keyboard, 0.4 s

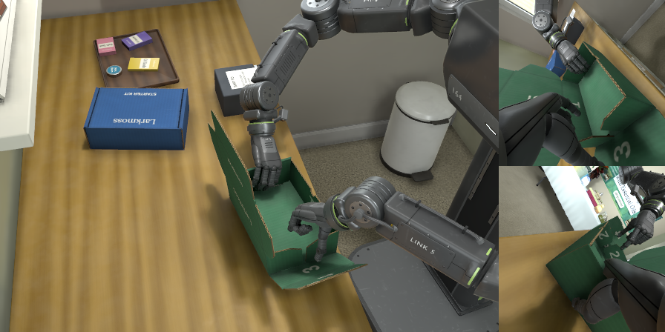R 48 940 801, -22 95 -22, 43 -10 -90, 4, tips 13 33 102, 18 50 104, 4 50 104, -10 49 101, -23 50 92. L 120 857 582, -27 93 -26, 56 -7 -82, 50, tips 12 4 104, 12 -81 103, 5 -37 62, -8 -34 55, -18 -33 49. Base. Camera 958, 1 74 67, 100 -1 0

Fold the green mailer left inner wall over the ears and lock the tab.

R> x4 L> a3 r27 w11 i8 q10 l8 x3 thumb 0 -1 -1 little 0 0 1
